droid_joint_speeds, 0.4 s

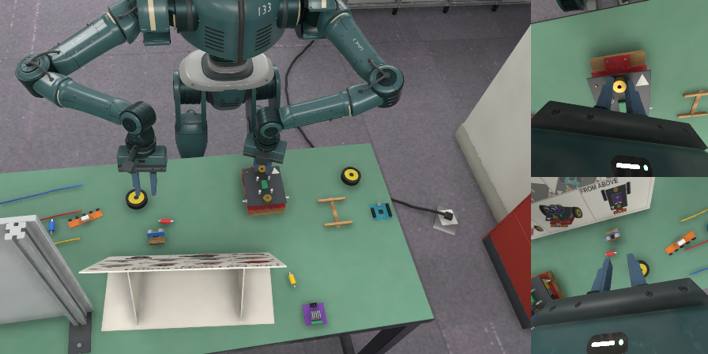R joints 60 63 -62 122 -117 89 60, 444 -272 157, 32 -4 -95, -10 -99 1, 28. L joints 86 24 -107 113 -100 74 -111, 354 48 71, 0 0 -100, 37 93 0, 21. Torso joints 453. Base. Camera 1108 -184 1194, -53 17 -83, 17 98 9

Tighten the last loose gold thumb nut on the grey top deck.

[0.00, 0.00, 0.00, 0.00, 0.00, 0.00, 0.00, 0.75, 0.07, -0.02, -0.08, 0.00, 0.05, -0.08, -1.92, 0.68, 0.000, 0.000, 0.000, 0.000]
